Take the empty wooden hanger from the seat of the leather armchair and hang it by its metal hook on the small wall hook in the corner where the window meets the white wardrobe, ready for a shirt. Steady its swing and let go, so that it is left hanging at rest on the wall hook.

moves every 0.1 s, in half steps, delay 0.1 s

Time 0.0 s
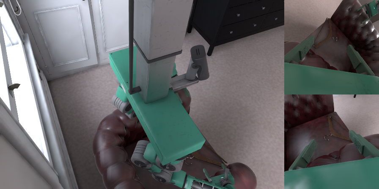C554 R623846373487556582597488523104e542807353 L588826482548562438442470424104e497827461

hold
R500496500 L500496500
R500482500e500482500 L500482500e500482500
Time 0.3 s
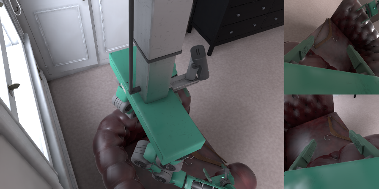C554 R623846373487556582597488523104e542807353 L588826482548562438442470424104e497827461

R500466500e500466500 L500466500e500466500
R500452500e500454500 L500452500e501456502
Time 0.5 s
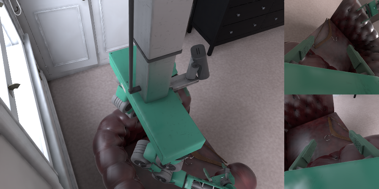C554 R623842373487556582597488523104e542803353 L588822482548562438442470424104e497824461

R500448500e500452500 L500448500e502454503
R500448500e500452500 L500448500e501452502
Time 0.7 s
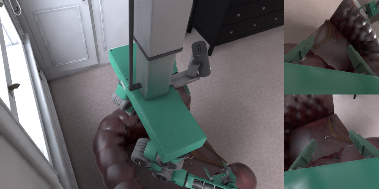C554 R623837373487556582597488523104e541798353 L588817482548562438442470424104e497819461

R500452500e500452500 L500452500e500452500
R500454500e500452500 L500456500e500452500
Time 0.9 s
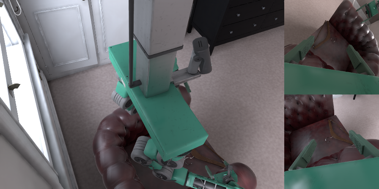C554 R623832373487556582597488523104e541793353 L588812482548562438442470424104e497814461

R500456500e500454500 L500456500e499454498
R500462500e500458500 L500462500e498456497
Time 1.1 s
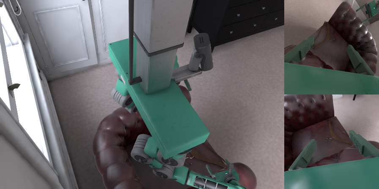C554 R623827373487556582597488523104e541789353 L588807482548562438442470424104e497809461

R500476500e500470500 L500476500e498466497
hold
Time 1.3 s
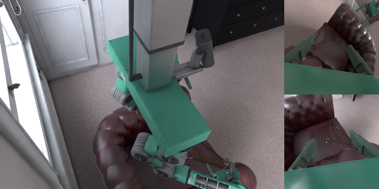C554 R623824373487556582597488523104e542785353 L588804482548563438442470424104e497805461

hold
hold
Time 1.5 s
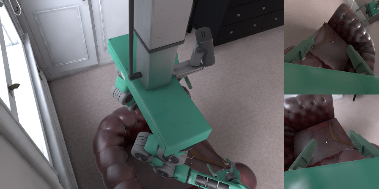C554 R623824373487556582597488523104e542785353 L588804482548562438442470424104e496805461

hold
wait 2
B501503497
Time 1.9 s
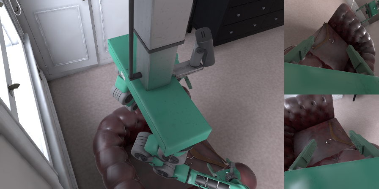C554 R623824373487556582597488523104e541785353 L588804482548562438442470424104e497805461

B502508492
B504513485
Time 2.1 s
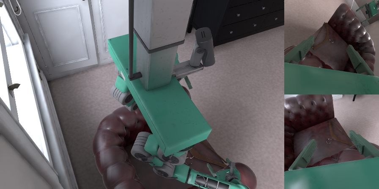C554 R622824372488556582597488522104e541785354 L588804482548562438441470425104e497805463

B507519478
B509525471
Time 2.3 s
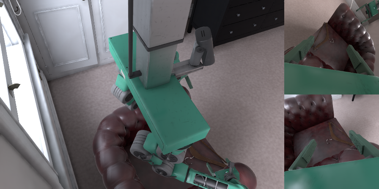C554 R621824373490556582597488520104e539785358 L589804484546562437440470426104e498805467

B511531466
B512536460
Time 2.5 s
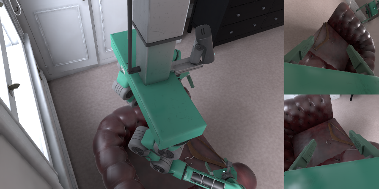C554 R619824375494556582598488515104e535785364 L593804487543562435436470429104e501805475

B514540455
B516545449
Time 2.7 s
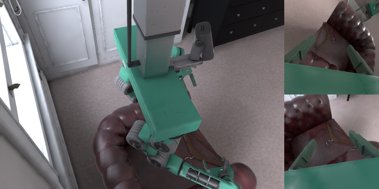C554 R615824377499556583599488509104e532785372 L597804491539563432432470433104e505805485

B518549444
B520553439
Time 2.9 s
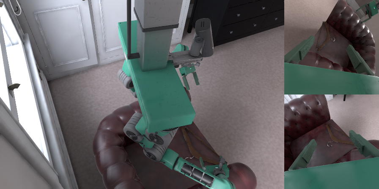C554 R612824380506556582599488501104e528785382 L602804495533562429427470439104e510805498

B522556435
B523559432
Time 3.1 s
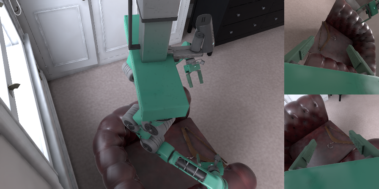C554 R608824384514556582599488491104e524785395 L609804499526563426421470446104e518805511

B524562429
B524563428
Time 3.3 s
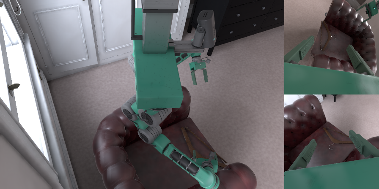C554 R604824389523556580597488481104e522785409 L618804503518563424416470455104e529805525

B526566425
B526566424
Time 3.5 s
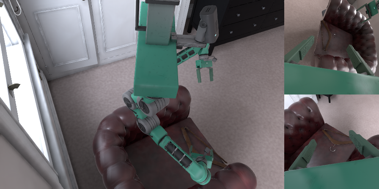C554 R600824395531556577595488470104e521785424 L627804507509563422411470465104e541805539

B526567423
B526567423
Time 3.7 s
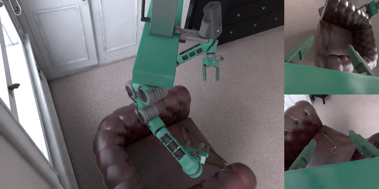C554 R597824403542556571589488456104e522785439 L640804510498563422407470478104e556805551

B527567422
B526566424
